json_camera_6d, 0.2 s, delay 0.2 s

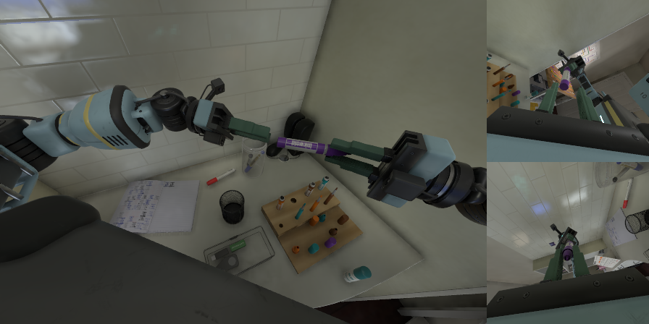R 166 -19 293, -84 -35 41, 2 75 67, 20. L 39 -54 317, 94 29 -20, -20 -4 -98, 36. Base. Head 19 48. Camera 572, 0 -67 -74
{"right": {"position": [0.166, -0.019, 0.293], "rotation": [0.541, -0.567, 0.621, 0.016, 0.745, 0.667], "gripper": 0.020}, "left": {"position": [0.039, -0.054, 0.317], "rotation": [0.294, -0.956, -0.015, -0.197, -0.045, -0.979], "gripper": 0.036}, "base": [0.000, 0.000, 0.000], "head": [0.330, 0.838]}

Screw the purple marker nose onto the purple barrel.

{"right": {"position": [0.166, -0.022, 0.286], "rotation": [0.550, -0.541, 0.636, -0.036, 0.745, 0.666], "gripper": 0.000}, "left": {"position": [0.043, -0.054, 0.316], "rotation": [0.261, -0.965, 0.010, -0.214, -0.068, -0.974], "gripper": 0.036}, "base": [0.000, 0.000, 0.000], "head": [0.327, 0.837]}
